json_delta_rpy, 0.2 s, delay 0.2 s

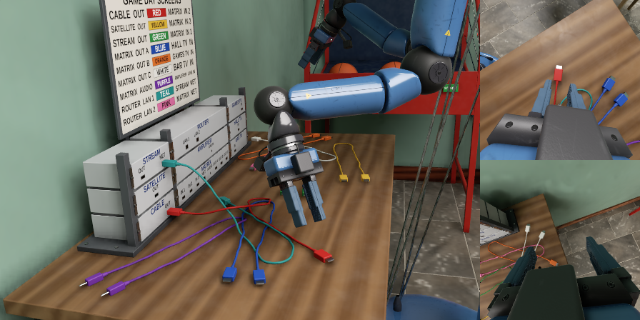R 483 -419 253, 57 -10 -82, -17 -99 0, 94. L 320 472 71, -36 35 -87, 70 72 0, 32. Base. Camera 168 1279 446, 31 -90 -30, -95 -31 -6

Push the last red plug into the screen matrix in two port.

{"left": {"position": {"x": -0.7, "y": -0.2, "z": -0.5}}}
